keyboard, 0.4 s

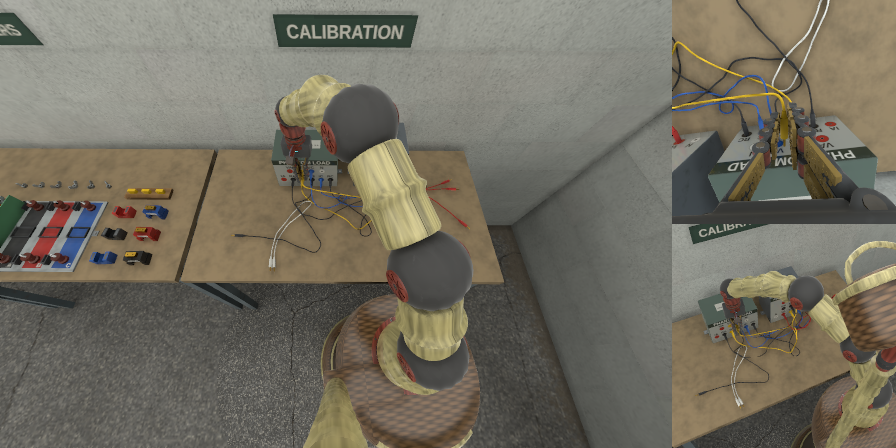R -124 758 606, 1 100 -1, -99 1 11, 10. Base. Camera 925, 0 88 47, 100 0 0

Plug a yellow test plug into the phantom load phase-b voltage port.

> a13 f43 w10 q5 x10
